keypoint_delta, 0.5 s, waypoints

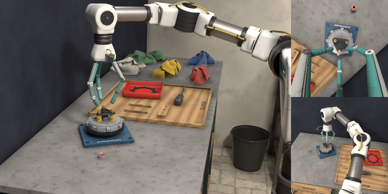R -135 485 1314, 0 100 -1, -99 0 10, 49, tips 0 -31 199, 27 15 199, -27 16 199. Base. Camera 609, 1 34 94, 100 -2 0

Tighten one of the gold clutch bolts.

R501505500470499496529499504t500515499i486491498m513492499
